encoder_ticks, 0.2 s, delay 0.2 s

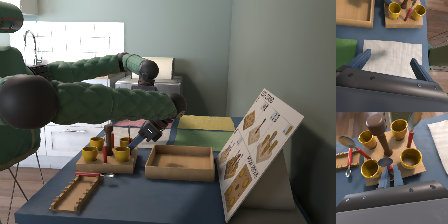R joints 98 31 -103 100 -47 103 -119, 633 -64 59, -69 -11 -72, -15 99 -1, 11. L joints 106 66 -100 128 117 -60 -36, 592 182 119, -2 -57 -82, -100 4 0, 109. Torso joints 462. Base. Camera 976 -1058 419, -20 95 -22, 98 21 2
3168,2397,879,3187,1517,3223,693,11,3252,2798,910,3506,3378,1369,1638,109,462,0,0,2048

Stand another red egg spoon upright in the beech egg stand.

3165,2397,878,3186,1514,3222,691,7,3252,2798,910,3506,3378,1369,1638,109,462,0,0,2048
